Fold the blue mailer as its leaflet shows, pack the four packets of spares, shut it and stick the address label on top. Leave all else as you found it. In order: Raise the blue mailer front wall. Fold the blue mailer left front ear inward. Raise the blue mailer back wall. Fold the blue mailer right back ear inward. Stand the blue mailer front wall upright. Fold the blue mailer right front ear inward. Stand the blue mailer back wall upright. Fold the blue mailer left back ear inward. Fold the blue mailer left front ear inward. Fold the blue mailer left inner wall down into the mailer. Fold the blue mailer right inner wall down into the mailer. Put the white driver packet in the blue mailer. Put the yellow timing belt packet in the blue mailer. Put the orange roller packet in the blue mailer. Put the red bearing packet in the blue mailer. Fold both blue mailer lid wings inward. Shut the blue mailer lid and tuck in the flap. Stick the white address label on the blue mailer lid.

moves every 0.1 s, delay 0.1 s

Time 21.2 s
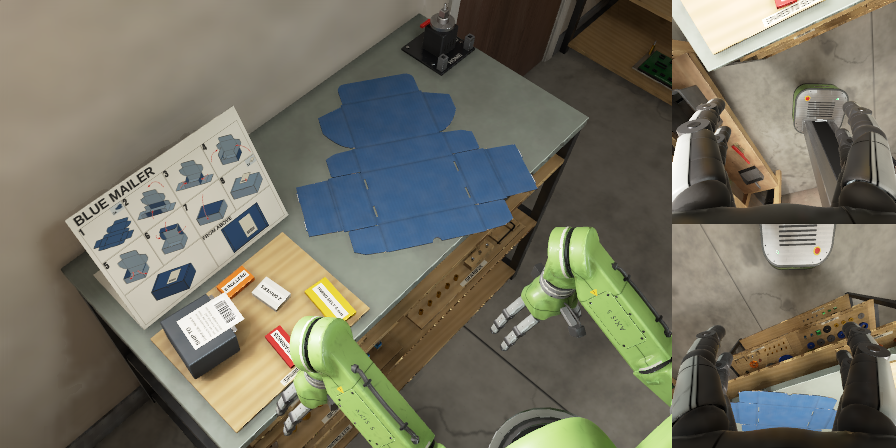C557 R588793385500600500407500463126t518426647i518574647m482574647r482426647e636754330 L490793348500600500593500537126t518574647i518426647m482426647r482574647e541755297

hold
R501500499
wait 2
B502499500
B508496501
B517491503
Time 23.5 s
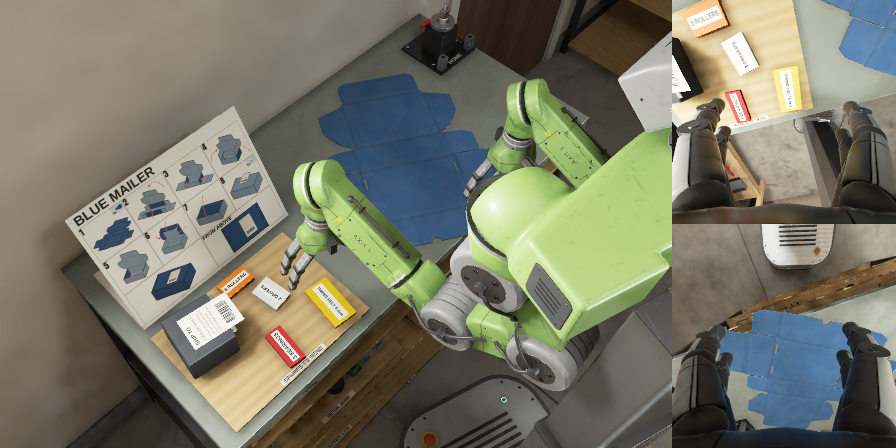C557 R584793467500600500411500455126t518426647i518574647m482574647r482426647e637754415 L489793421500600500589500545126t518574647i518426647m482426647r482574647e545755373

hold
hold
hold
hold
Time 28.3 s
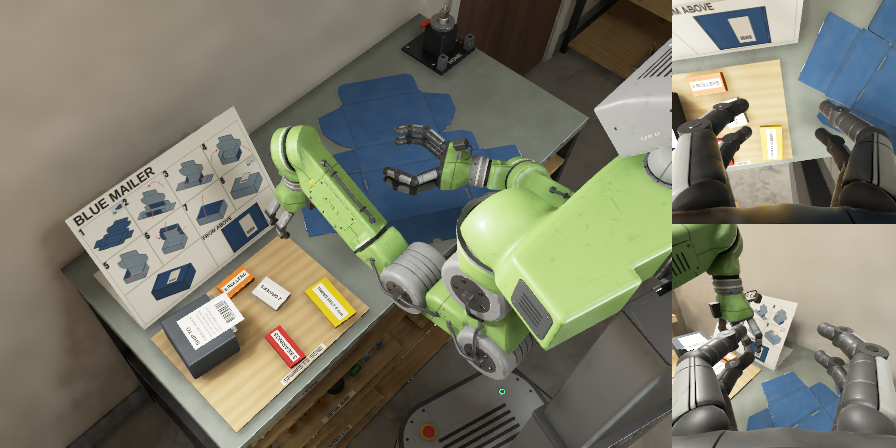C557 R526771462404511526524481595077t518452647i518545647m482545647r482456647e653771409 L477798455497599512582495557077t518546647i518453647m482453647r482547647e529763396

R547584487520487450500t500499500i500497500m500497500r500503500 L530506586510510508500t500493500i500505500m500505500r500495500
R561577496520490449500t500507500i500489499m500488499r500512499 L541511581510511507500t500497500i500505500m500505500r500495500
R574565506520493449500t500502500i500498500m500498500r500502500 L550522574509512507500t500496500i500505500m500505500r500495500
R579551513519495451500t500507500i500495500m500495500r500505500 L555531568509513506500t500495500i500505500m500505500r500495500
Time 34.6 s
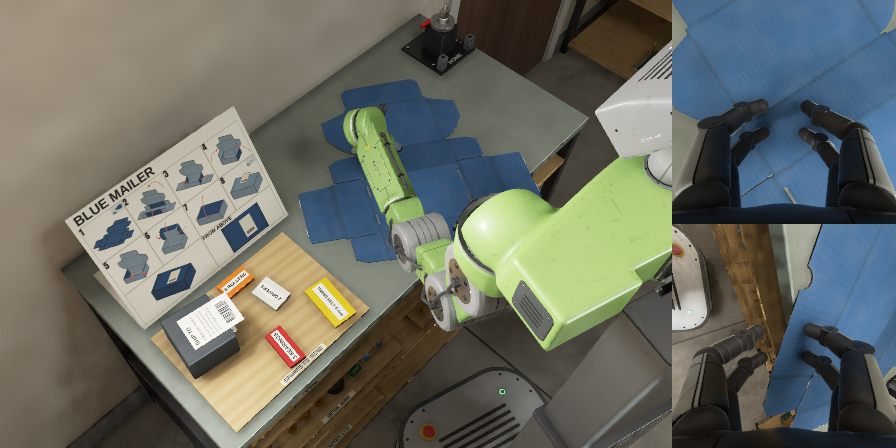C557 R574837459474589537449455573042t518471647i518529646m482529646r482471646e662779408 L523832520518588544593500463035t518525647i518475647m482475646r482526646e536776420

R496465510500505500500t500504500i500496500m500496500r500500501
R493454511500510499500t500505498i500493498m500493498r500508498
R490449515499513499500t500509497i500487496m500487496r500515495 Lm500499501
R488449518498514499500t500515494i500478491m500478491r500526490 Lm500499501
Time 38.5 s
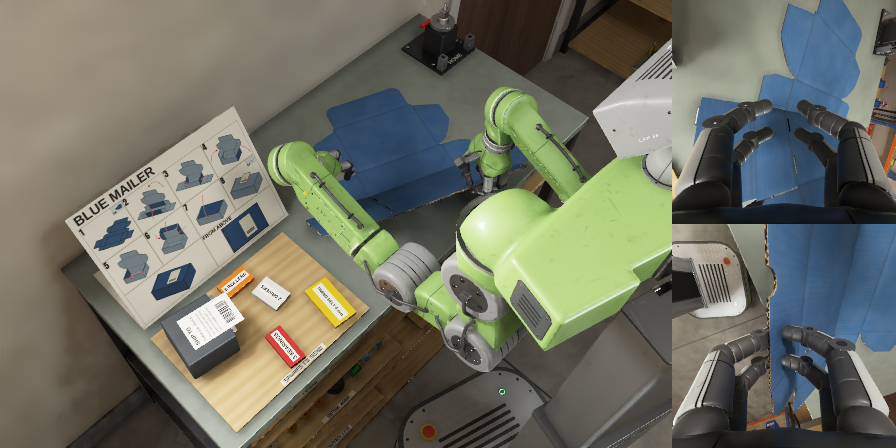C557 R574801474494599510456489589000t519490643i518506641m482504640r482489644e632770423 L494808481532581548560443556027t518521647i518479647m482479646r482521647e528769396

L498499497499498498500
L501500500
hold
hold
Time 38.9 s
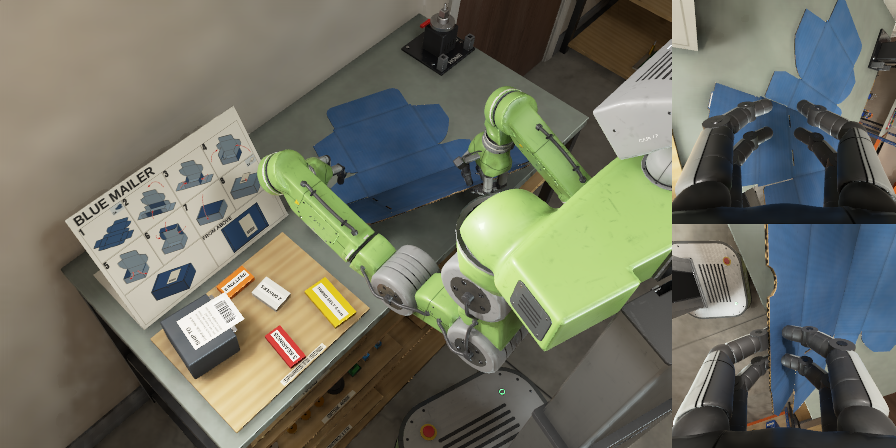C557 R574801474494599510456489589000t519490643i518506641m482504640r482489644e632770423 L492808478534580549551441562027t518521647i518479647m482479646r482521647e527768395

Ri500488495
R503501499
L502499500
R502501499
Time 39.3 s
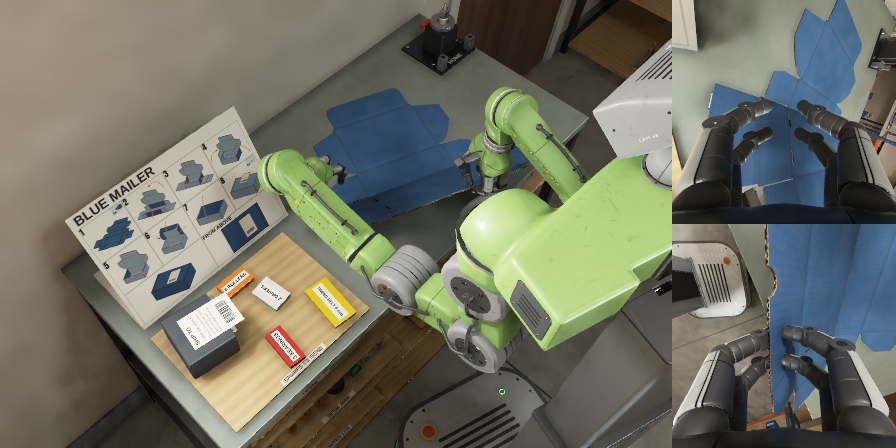C557 R574801474494599510456489589000t519490643i518506641m482504640r482489644e632770423 L492807478534581549552441562027t518521647i518479647m482479646r482521647e527768395

hold
hold
L500499499 B500497501
B500487503
B500472506
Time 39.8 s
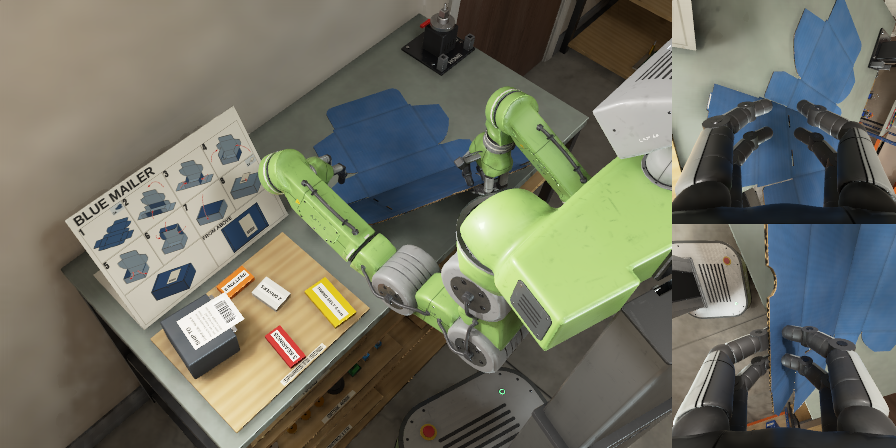C557 R574801474494599510456489589000t519490643i518506641m482504640r482489644e632771423 L492807478534581549552441562027t518521647i518479647m482479646r482521647e527768395

Rt500515491i500489496r500524485 B500459509
B500449512
B500442514
B500440514
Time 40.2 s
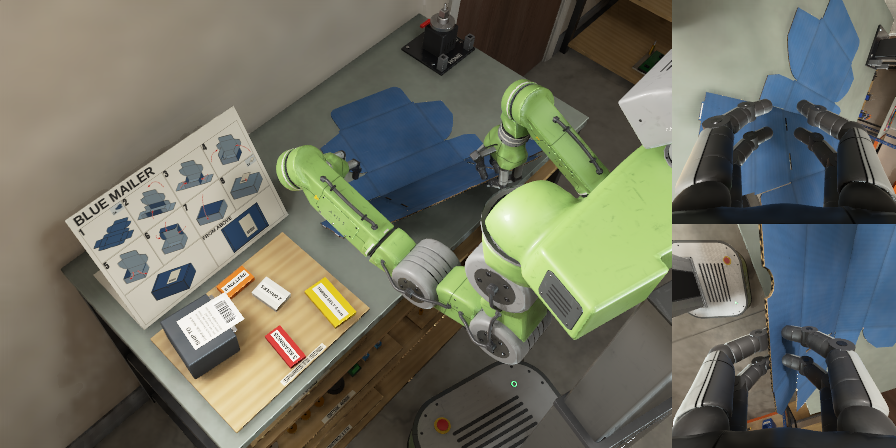C557 R585801480494599510453489588000t519490643i518505640m482505640r482489644e645771430 L503807482533580550550441563027t518521647i518479647m482479646r482521647e540768400

Ri500490497m500483490 B500444513
B500452511
B500462509
B500476506
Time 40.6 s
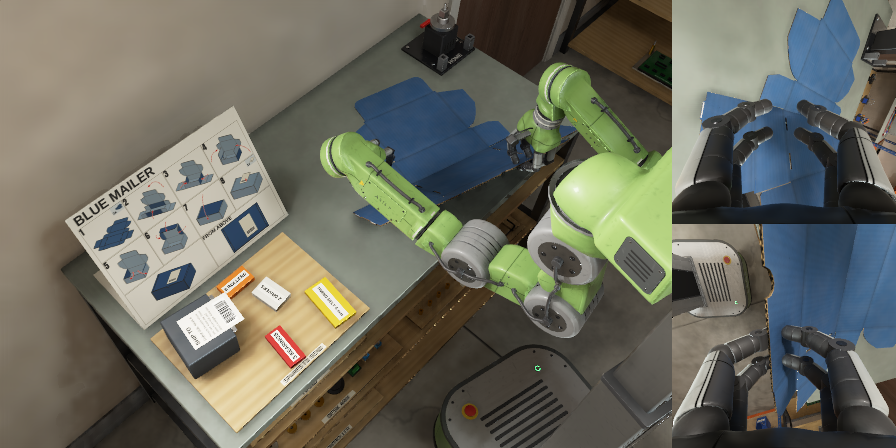C557 R603801490493599509450489586000t519490643i518505641m482505640r482489644e663771443 L521807489530581551548441565027t518521647i518479647m482479646r482521647e560768408

hold
hold
Ri500491497
hold
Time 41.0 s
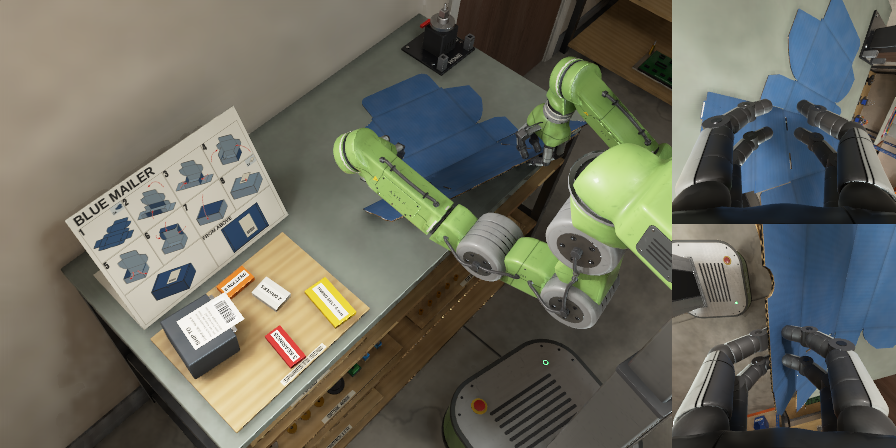C557 R607801493493599509449489585000t519490643i518505641m482505640r482489644e668771446 L525807491530581551547441566027t518521647i518479647m482479646r482521647e565768411

hold
hold
hold
hold
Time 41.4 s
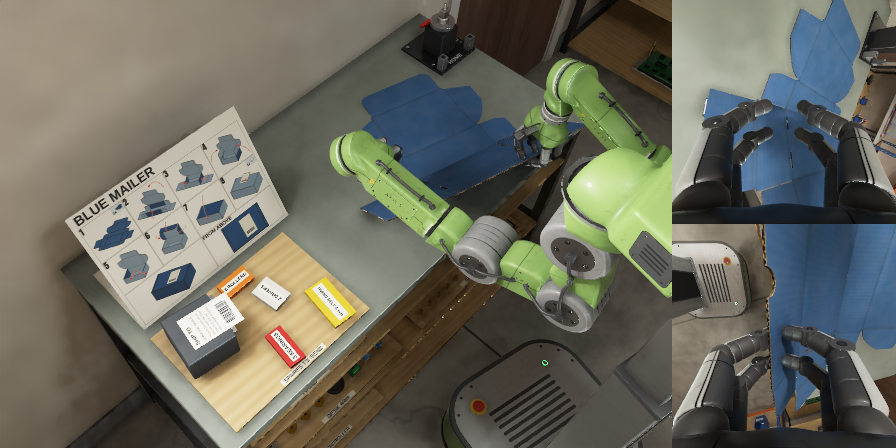C557 R606801492493599509449489585000t519490643i518506641m482505640r482489644e668771446 L524807490530581551547441566027t518521647i518479647m482479646r482521647e565768411

hold
R499502499499500499500i500492498r500524485
R497514502494499496500
R495529505487498491500
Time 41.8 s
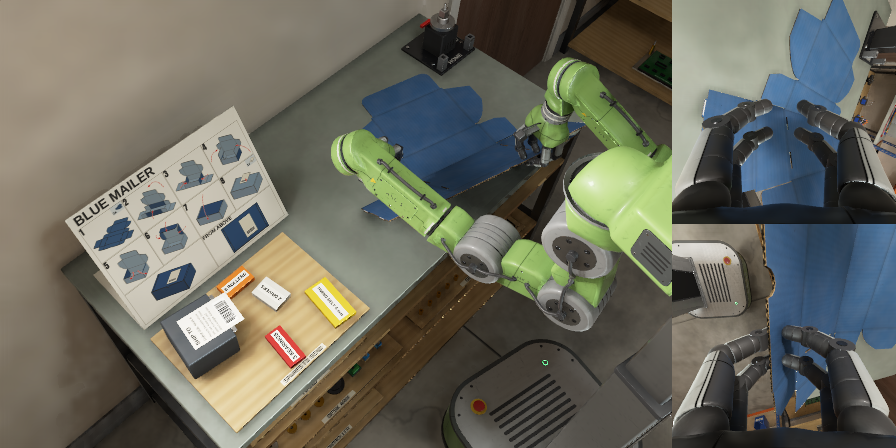C557 R606801492493599509449489585000t519490643i518506641m482505640r482489644e668771446 L524807491530581551547441566027t518521647i518479647m482479646r482521647e565768411

R494537508484498488500
R494537508484498488500
R495534506488498491500
R496530505492499494500
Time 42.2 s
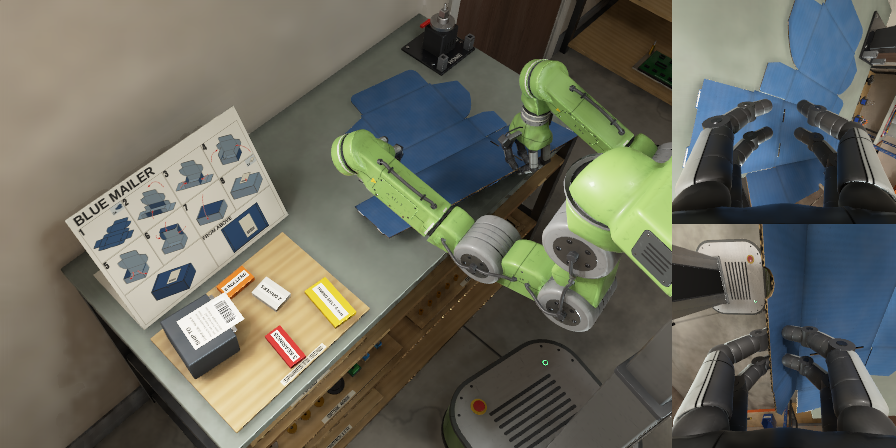C557 R604814494506599489446512583000t519490643i518506641m482505640r482489644e659768454 L524807491530581551547441566027t518521647i518479647m482479646r482521647e565768411

R493521511494500495500
R489512518493500494500 L502500496500501500500
R486508522489500492500 L505506485502505498500
R486509522485500489500i500493499 L507514473504509496500
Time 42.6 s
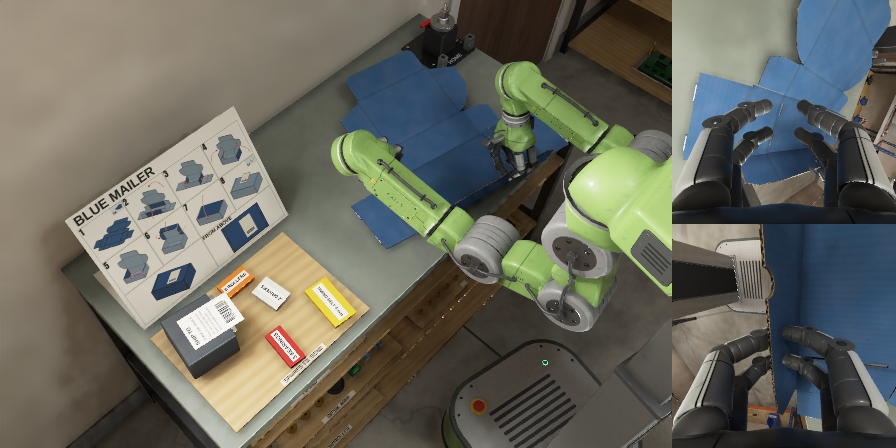C557 R601823499514596478447526581000t519490643i518505641m482505640r482490644e650768463 L524807490530581551547441565027t518521647i518479647m482479646r482521647e565768410

R487512520484500488500 L509519464505511495500
R489517517485500489500 L510521460505513495500
R493517511489500492500i500491497r500521488 L511522457506515494500
Rt500511494i500489495m500482490r500520489 L512523454506516493500
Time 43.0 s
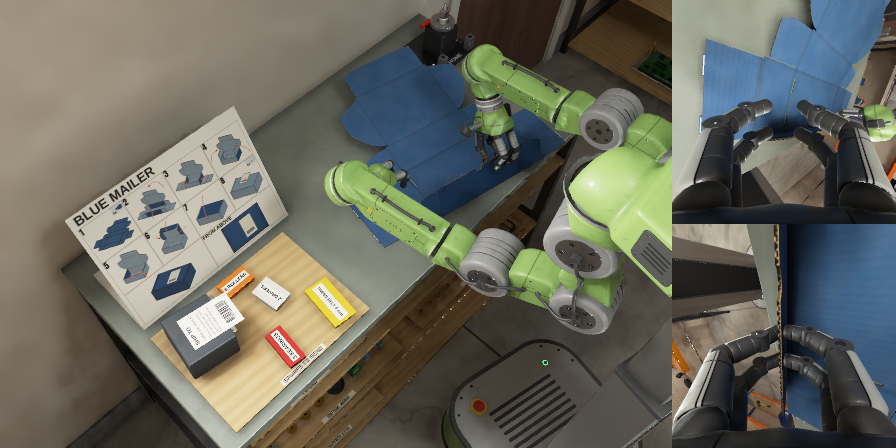C557 R595826508528586457452551571000t519493641i518506642m482505640r482492642e632757482 L528814477542575551552434554027t518521647i518479647m482479646r482521647e567771404

R503506495502501501500 L512521456506514494500
R508499488509501506500t500510495i500488494m500480489r500519490 L511516464505511496500
R512493484514500509500 L509512472503509497500
R513490483516500509500 L508510477502508497500
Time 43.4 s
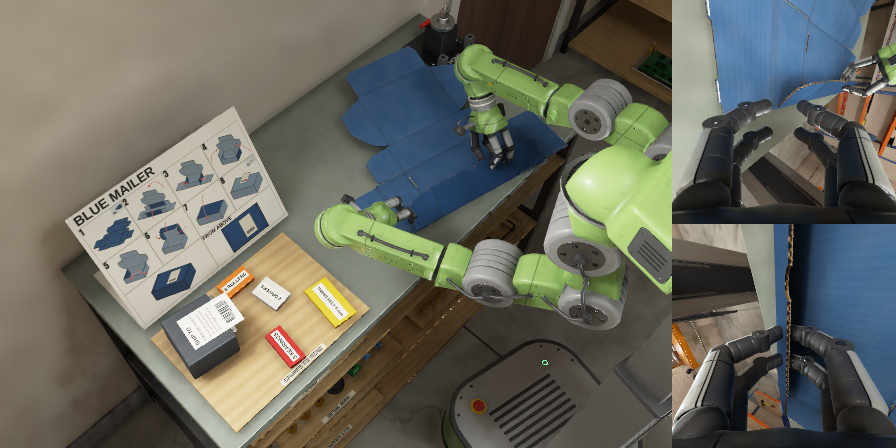C557 R594828508528586457453552571000t519494640i518507643m482506640r482492641e632758483 L532823460557567548556426538027t518521647i518479647m482479646r482521647e568772399

R514492482516500510500t500509496i500486493m500480488 L505506486501505498500
R514494481518500511500e523515475 L502503495e497503500
R514494482516500510500e539518459 L501500500500501500500e498502501
R509496488510500507500e522511477 Le499502501
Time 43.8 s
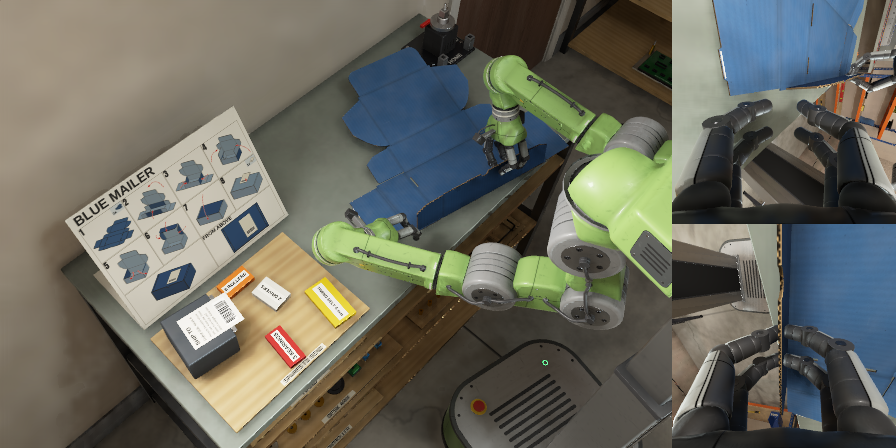C557 R599824502515597478447526581000t519493641i518507643m482505640r482492642e648766465 L534825453562564545556423532027t518521647i518479647m482479646r482521647e567772398

R505498495e509507491 Le500500500
hold
hold
hold
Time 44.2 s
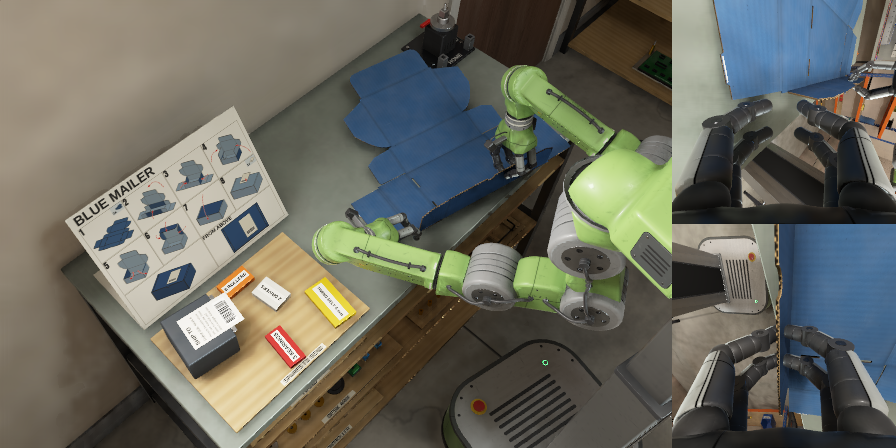C557 R601823499508599487446515583000t519492641i518507643m482505640r482491642e654769458 L534825454562564545556423532027t518521647i518479647m482479646r482521647e566772398

hold
hold
R502499499
R502499499
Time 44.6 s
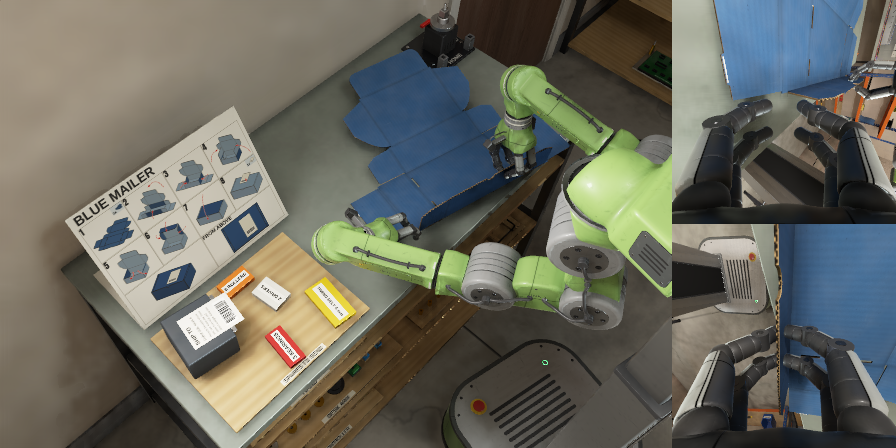C557 R600823499508599487446516583000t519492641i518507643m482505640r482491642e654769458 L534825454562564545556423532027t518521647i518479647m482479646r482521647e566772398

Ri501486493
hold
Ri501486492r501519489
L502500499
L512506495499501499500
L525514492497503498500
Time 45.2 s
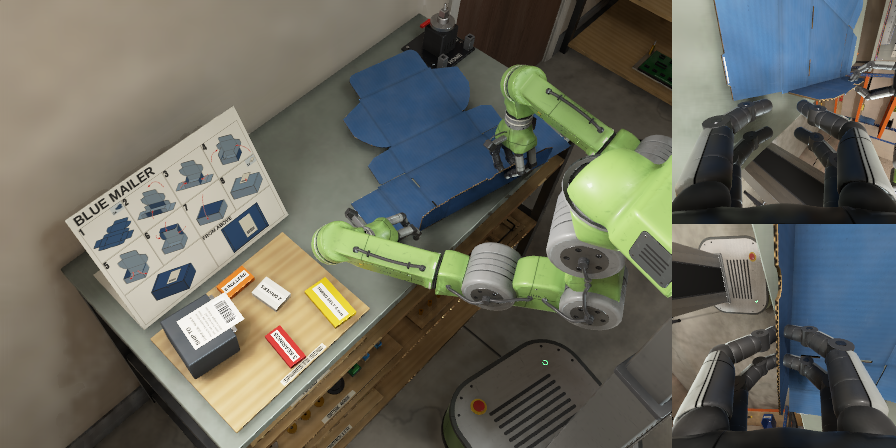C557 R601823499509599487446516583000t519492641i518506642m482505640r482491642e654769458 L534826454562564545556423532027t518521647i518479647m482479646r482521647e566772398

L537513502
L540506517
L525500531500501500500
L504498540
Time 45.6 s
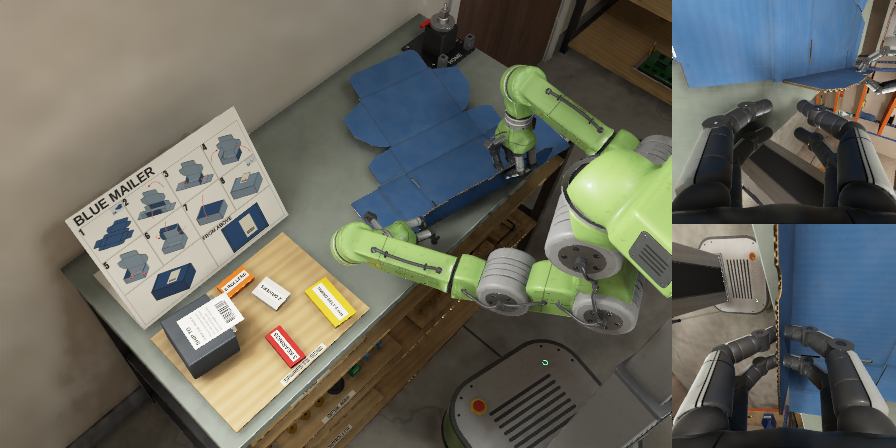C557 R601823499509599487446516583000t519492641i518507642m482505640r482491642e654769458 L547830455564564541556423532027t518521647i518479647m482479646r482521647e575775397

L493498545
Ri501485492r501519490 L494498546
Rt499508496i501482491m501483489r501521489 L504498540
Ri501480490m501484490r501523488 L515498533
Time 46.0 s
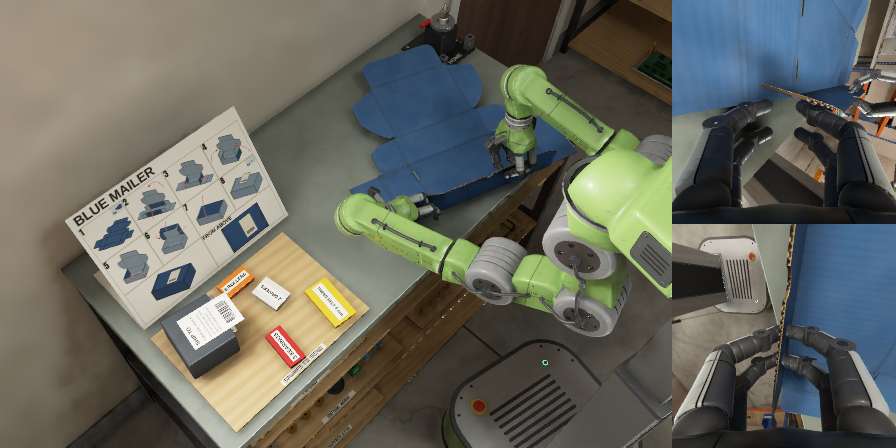C557 R601823499509599487446516583000t519494641i518509643m482503639r482489643e654769458 L547830472565564540556423532025t518520646i518479647m482479646r482521647e569775404

Ri501480490r501524487 L523499525
Ri501480489m501485490 L524498518
Ri501480489 L507499504t500503501
Rt500506497i501479489m501486491r501525486 L483500490500499500500t500504501r500506502
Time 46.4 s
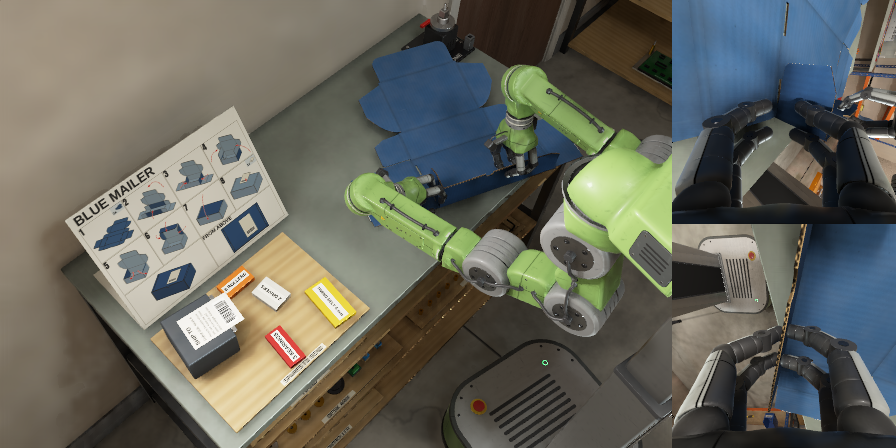C557 R601823499509599487447516583000t518495641i518509643m482502639r482488644e655769458 L554829483565564541556423532024t519519646i518479647m482479646r482516645e570776408

Ri501479489m501486491r501525486 L463496483500495500500r500505501
Ri501479489r501525486 L454492484500489500500
Rt500508496i501482490r501524487 L452488495501483501500t500499500r500501500
Rt500510495i501484491r501522488 L452485510502480502500r500499500
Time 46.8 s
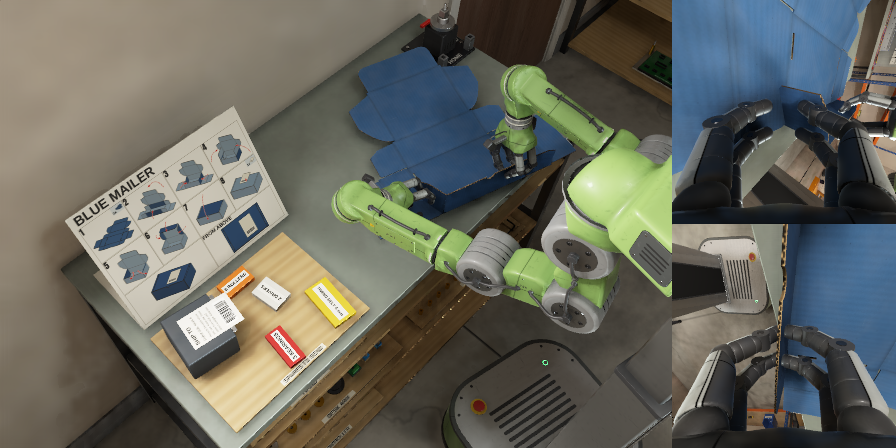C557 R601823499509599487446516583000t518492642i518506642m482503639r482490643e654769458 L542828479562564546553423536027t518522647i518479647m482479646r482523647e566774407

L458488530504483505500
L466494546505489508500
L473498555506493510500
L474499557506494510500
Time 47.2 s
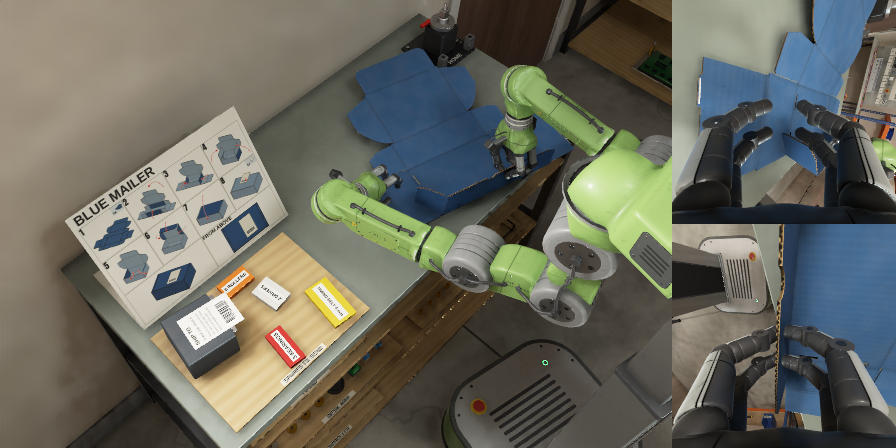C557 R601823499509599487446515583000t518492642i518506642m482503639r482490643e654769458 L524824490547564561548424543026t518521647i518479647m482479646r482522647e559773410

L474499557507494510500
L474498556507494510500
L476498554507494510500
L478498551506494510500
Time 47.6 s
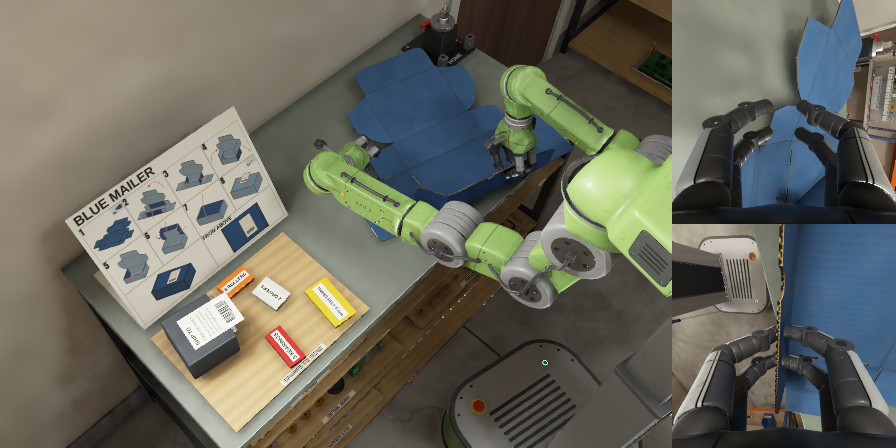C557 R601823499509599487446516583000t518492642i518506642m482503639r482490643e654769458 L512824514535563569554426540026t518521647i518479647m482479646r482522647e550771422

L485499534504495507500
L494499515
hold
hold
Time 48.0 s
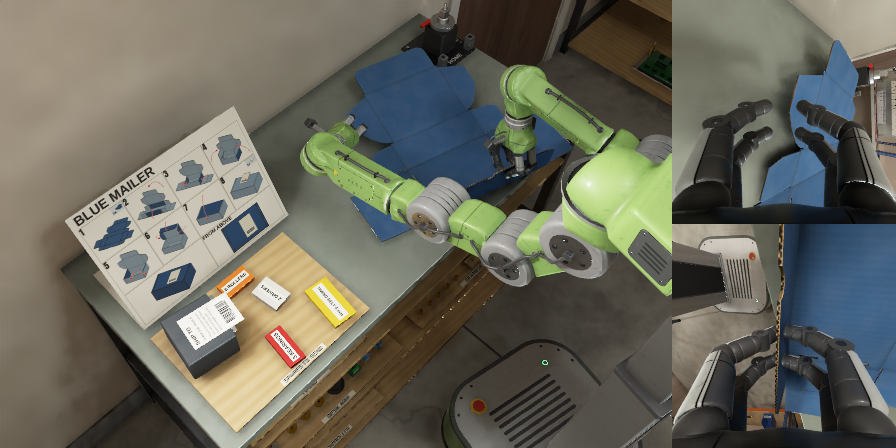C557 R601823499509599487446516583000t518492642i518506642m482503639r482490643e655769458 L505824528526562574558429539026t518521647i518479647m482479646r482522647e545767431

Rt500509495i500483490m500485492
hold
hold
L502498501
hold
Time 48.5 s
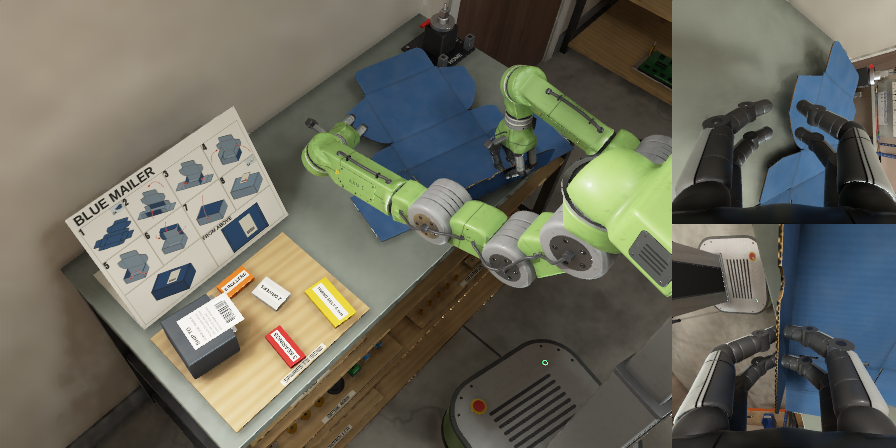C557 R601823499509599487446516583000t518492642i518506642m482503639r482490643e655769458 L505824528525562575559429539026t518521647i518479647m482479646r482522647e546767431

hold
L501499499
hold
Ri500483489m500486492 L503503504499498498500
L508511518495493492500
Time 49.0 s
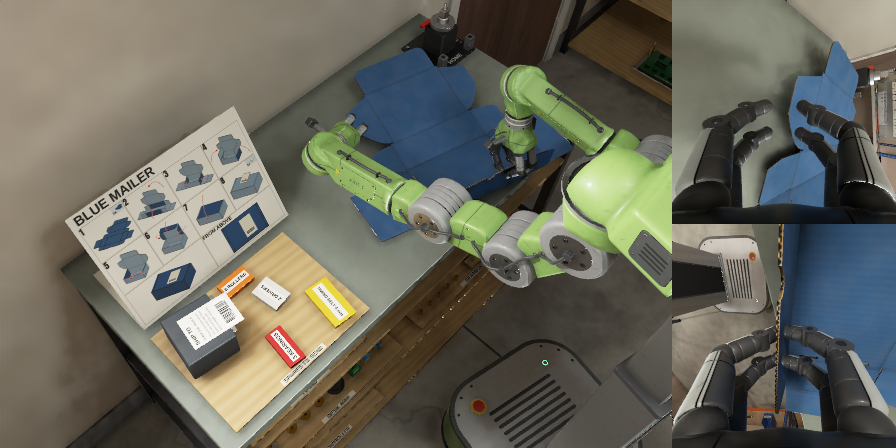C557 R601823499509599487446516583000t518492642i518506642m482503639r482490643e655769458 L506824529525562575559429539026t518521647i518479647m482479646r482522647e546767431

L514515527493491488500
Re499499501 L522509525495494492500e503493520
L526499516499500500500e514505507
L525488507503507507500e517512496
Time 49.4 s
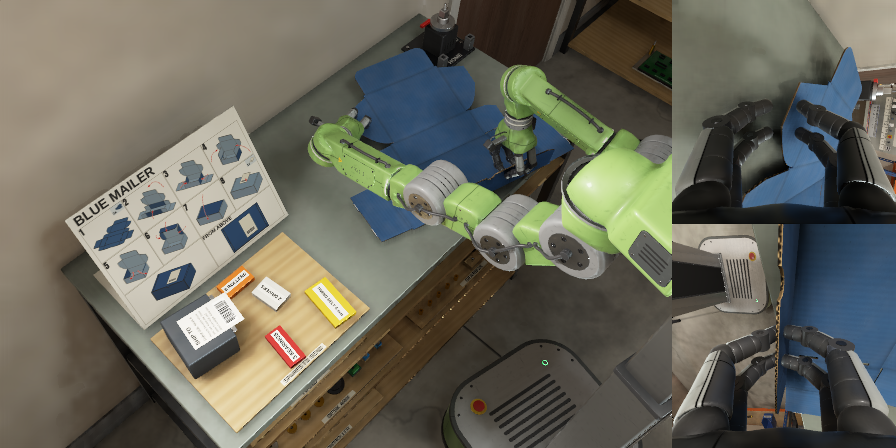C557 R601823499509599487446516583000t518492642i518506642m482503639r482490643e655769458 L510829537526564573546426549026t518521647i518479647m482479646r482522647e545763439

L520479499507513511500
L515476491511518515500
L511475487514521517500
Rm500486493 L510477486515522517500i500501500
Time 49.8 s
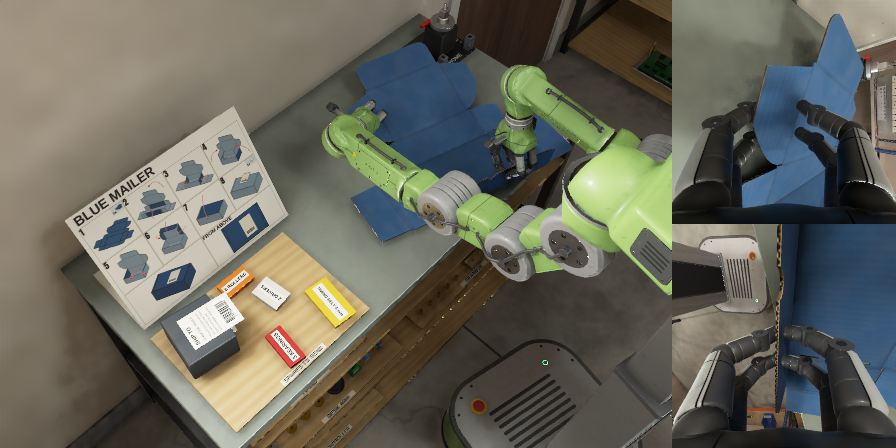C557 R601823499509599487446516583000t518492642i518506642m482503639r482490643e655769458 L519822538529561574563430534027t518521647i518478647m482479646r482522647e551768435

L510478485515523517500
L511480482515522517500
L512480479516521517500i500502499
Ri500483490m500486492 L513482477517521517500i500503499
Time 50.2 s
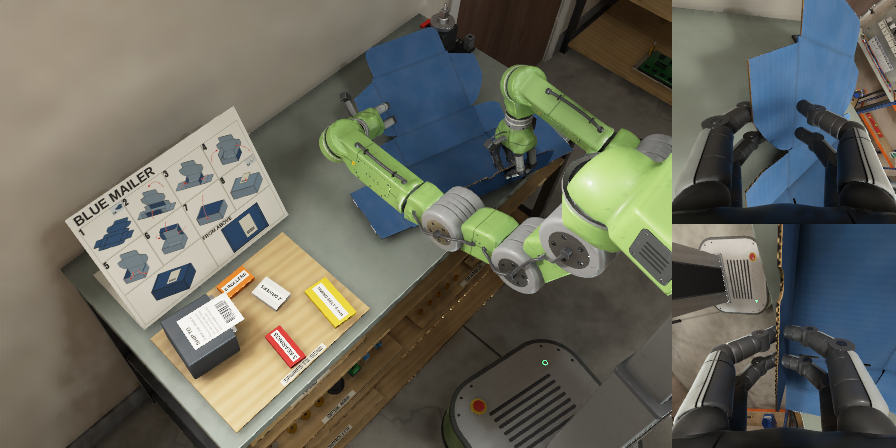C557 R601823499509599487446516583000t518492642i518506642m482503640r482490643e655769458 L523813532537554575584446497028t518521647i518477647m482479646r482522647e553773429

L513482476518521516500
L514484473519521515500
L515486470520521514500
L517490467521520514500i500503500
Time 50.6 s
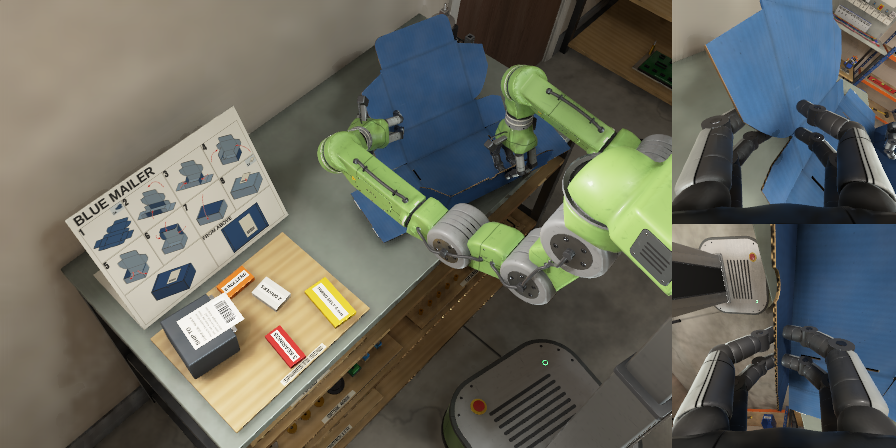C557 R601823499508599487446516583000t518491642i518505641m482503640r482490643e655769458 L528805522548545576588473461027t518521647i518478647m482479646r482522647e555777422

L518493466521519514500i500504499
Rt500512494i500487492 L519497465521518515500
L518501464520516516500i500505499
L518505465519514517500i500506499
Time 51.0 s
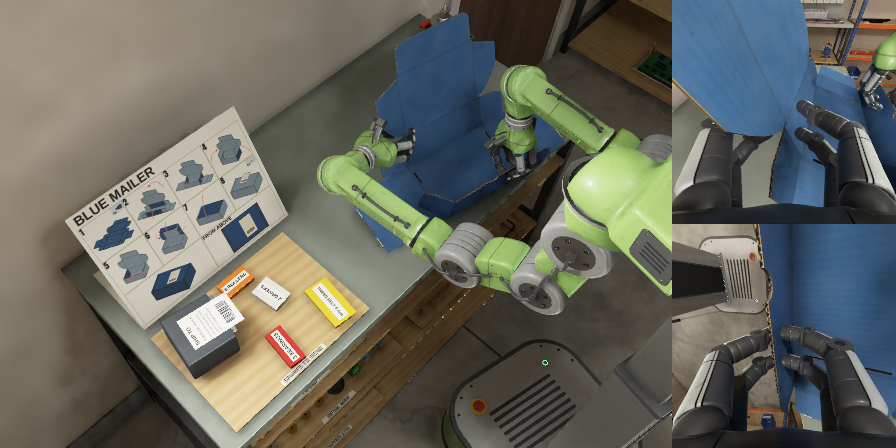C557 R601823499509599487445516582000t518489643i518503640m482504640r482491643e655769458 L535802508559534573576507436028t518521647i518477647m482479646r482522647e559782414

Ri500489494m500484491r500520488 L515505472515510515500
L509503485508506509500i500507498
L501499501500501500500
L492496520489494489500
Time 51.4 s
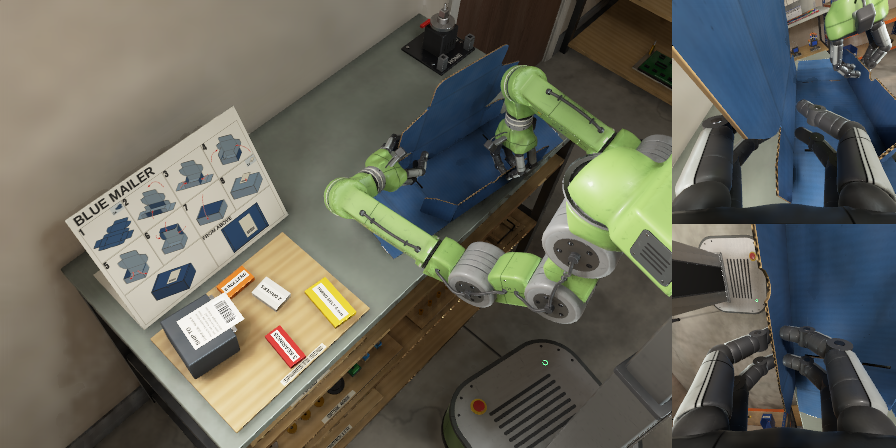C557 R601823499509599487445516582000t518489643i518503640m482505640r482491643e655769458 L540804497562531572562535430027t518521647i518478647m482479646r482522647e565787408

L485495533482489482500
L481496537478485480500
Rt501514493i500490495 L478499536477482481500
L474502532477480483500i500501500
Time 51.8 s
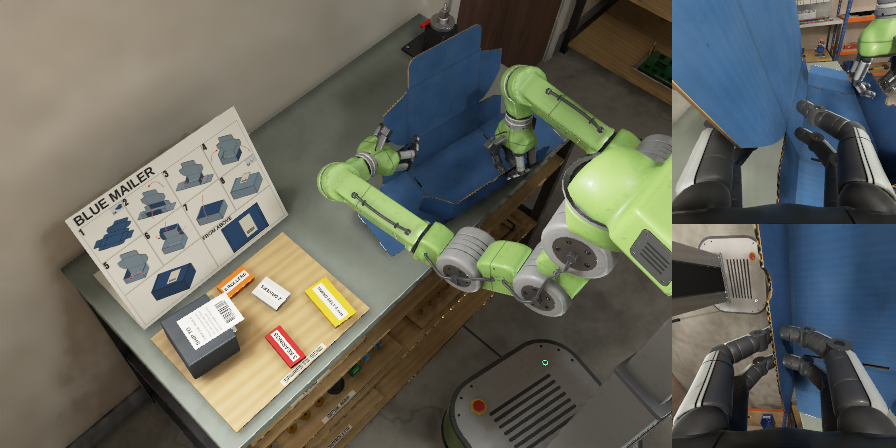C557 R601823499508599487445516582000t518489643i518503640m482505640r482491643e655769458 L535803508560534572575506434024t518521647i518482646m482479646r482522647e558782415

L468506526477479485500i500499500
L459511516478480486500
L459516505479483487500t500503499i500495500m500497500r500503499
L473518495481488488500t500503500i500495501
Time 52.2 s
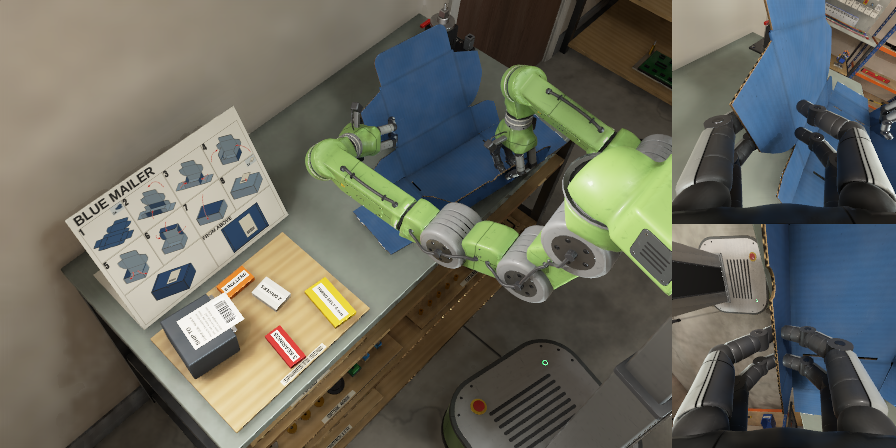C557 R601823499508599487445516582000t519490643i518504641m482505640r482491643e655769458 L521806519550545574587470460024t518521647i518481646m482479646r482522647e550774423

L489520489481493489500t500504500i500494501m500496500r500503500
L497521487481496489500t500504500i500494500m500496500r500504500
L499520487482497490500t500504500i500494500m500496500r500504500
L499520488482497490500t500505500i500495500m500495500r500505500
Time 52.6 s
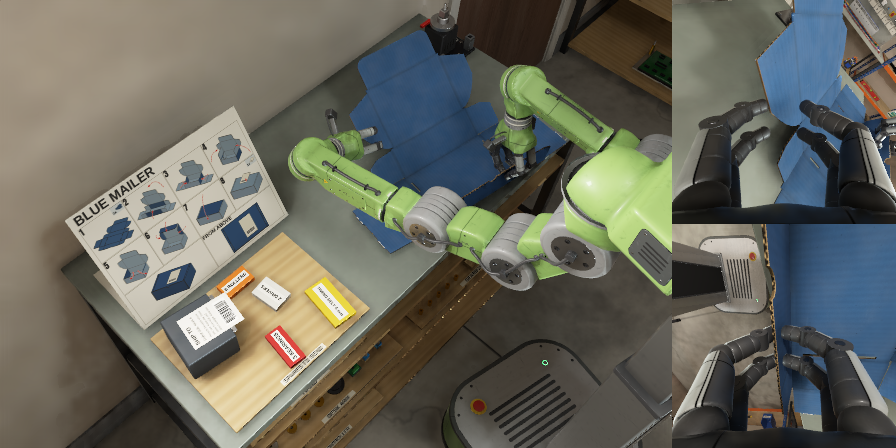C557 R600823499509599487446516582000t519490643i518504641m482504640r482491643e655769458 L514815516551555566583447481035t518525647i518474647m482475647r482525647e542767427

L499517490485498491500i500497500
L500509494491499495500i500499500
hold
hold
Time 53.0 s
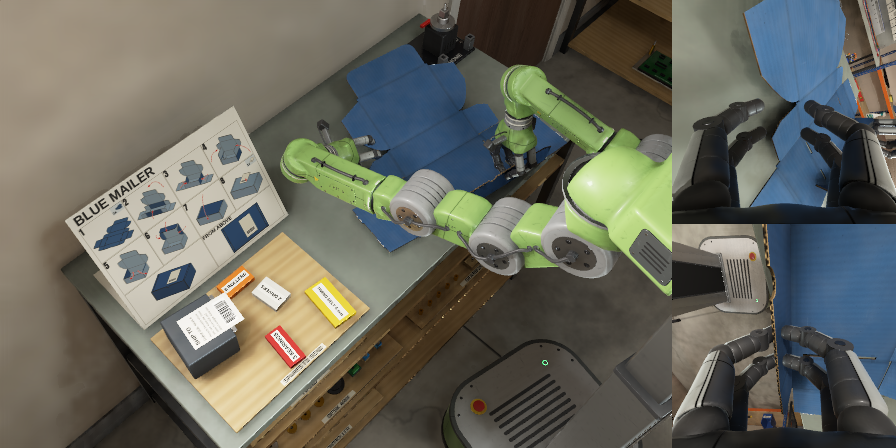C557 R601823499509599487446516582000t519490643i518504641m482504640r482491643e655769458 L513822511556561556576435495044t518530647i518470647m482471647r482529646e536760431

hold
hold
hold
hold
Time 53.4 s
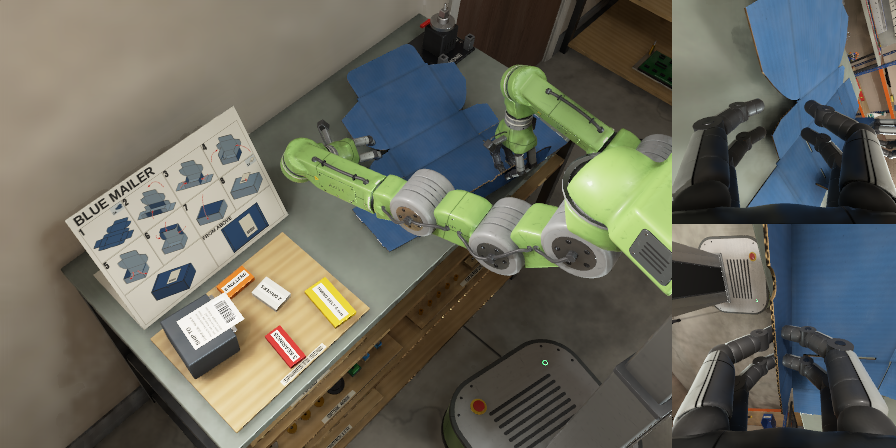C557 R601823499509599487446516582000t519491643i518504641m482504640r482491643e655769458 L513823511556561556576435495044t518530647i518470647m482470647r482529646e537760431

L502498499
hold
hold
hold
L500511495491495494500
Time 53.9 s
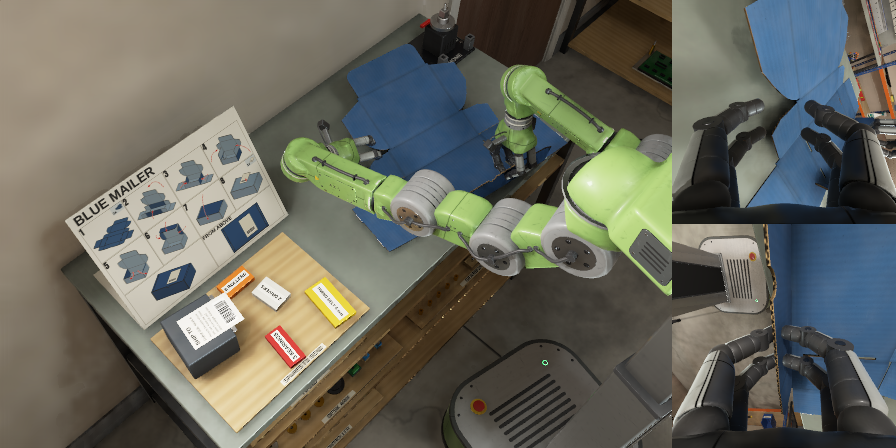C557 R601823499509599487446516582000t519491643i518504641m482504640r482491643e655769458 L513822511556561556576435495044t518530647i518470647m482470647r482529646e537761431

L500520492484490490500
L504515496487492493500e497502506
L511505504e508511502
L522498511499499500500e517516501
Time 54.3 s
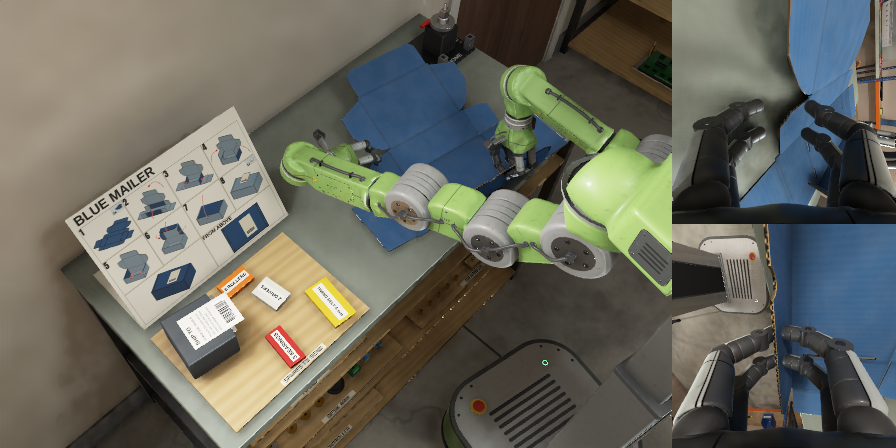C557 R600823499509599487446516583000t519491643i518504641m482504640r482491643e655769458 L514829510557564551569429513044t518530647i518470647m482470647r482529646e534759433

L529491513
Rt499513492i500490495 L529479505
L525465497
L527462498
